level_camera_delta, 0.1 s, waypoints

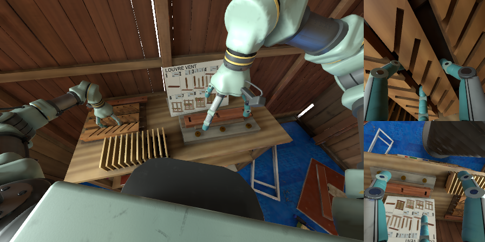R 121 286 262, 0 100 0, -99 0 16, 142, tips 0 -82 147, 71 41 147, -71 41 147. L -424 594 446, 0 100 1, -20 -1 98, 76, tips 0 43 150, 37 -27 147, -41 -28 147. Base. Camera 629, 0 80 61, 100 0 0

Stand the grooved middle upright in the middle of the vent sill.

R500499499500500500500 L501486499499501500485t500479496i497512499m497508500 B500500500
